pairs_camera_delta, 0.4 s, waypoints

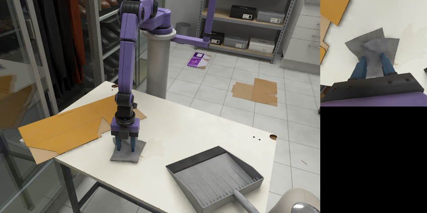R -127 151 922, -5 82 57, 100 7 0, 42. Camera 677, 5 -81 -58

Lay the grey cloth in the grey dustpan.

position x=+73 y=+5 z=+4 rotation rx=+0.5 ry=+0.1 rz=-0.2
